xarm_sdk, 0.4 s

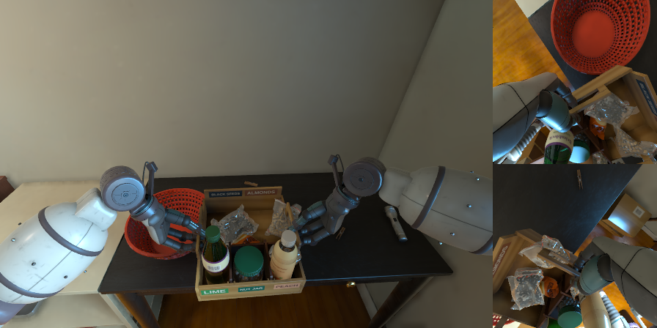R 573 -65 1003, -21 85 -48, 9 -47 -88, 4, tips 21 53 151, 29 75 154, 6 78 154. L 518 197 1007, 19 -86 -47, 11 -46 88, 6, tips 21 -49 152, 29 -74 153, 5 -76 153. Base. Head 8 36. Camera 146 13 1541, 80 11 -59, 14 -99 0
right.set_servo_cartesian([573.3, -64.6, 1003.1, -118.5, 1.4, 13.0])
right.set_gripper_position(26)
right.move_thumb(20.7, 52.6, 151.0)
right.move_index(29.3, 75.4, 154.0)
right.move_middle(6.0, 78.1, 154.0)
left.set_servo_cartesian([518.2, 196.8, 1006.6, 118.2, 0.3, 12.4])
left.set_gripper_position(41)
left.move_thumb(20.6, -49.0, 151.9)
left.move_index(28.9, -74.2, 153.5)
left.move_middle(4.7, -76.2, 153.5)
base.move(0.0, 0.0, 0.0)
head.move(8.1, 36.0)

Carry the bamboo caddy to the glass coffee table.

right.set_servo_cartesian([574.8, -69.2, 1009.2, -118.0, 1.5, 12.7])
right.set_gripper_position(0)
right.move_thumb(26.3, 78.7, 138.9)
right.move_index(29.0, 54.5, 145.3)
right.move_middle(6.4, 64.8, 148.5)
left.set_servo_cartesian([516.9, 200.1, 1012.3, 118.0, 0.3, 12.6])
left.set_gripper_position(2)
left.move_thumb(24.4, -72.2, 142.7)
left.move_index(29.0, -53.6, 144.7)
left.move_middle(5.9, -62.2, 147.2)
base.move(-8.6, 0.0, 0.5)
